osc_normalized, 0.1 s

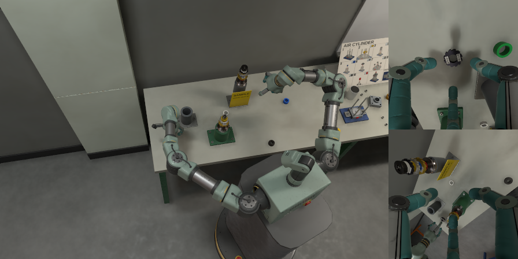R 492 -186 1198, 40 0 -92, -88 27 -38, 59, tips 0 -38 146, 33 19 146, -32 19 146. L 630 291 898, 1 0 -100, 99 14 1, 64, tips 0 40 147, 34 -20 147, -34 -20 147. Base. Camera -209 660 2692, 40 -24 -88, -49 -87 2

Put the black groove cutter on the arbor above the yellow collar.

[-0.009, -0.050, 0.016, -0.005, -0.027, -0.005, 0.17, 0.000, 0.000, 0.000, 0.000, 0.000, 0.000, 0.000, 0.000, 0.000, 0.003, -0.003, -0.004, 0.000, 0.000, 0.000, 0.10, 0.000, 0.000, 0.000, 0.000, 0.000, 0.000, 0.000, 0.000, 0.000, 0.000, 0.000, 0.000]
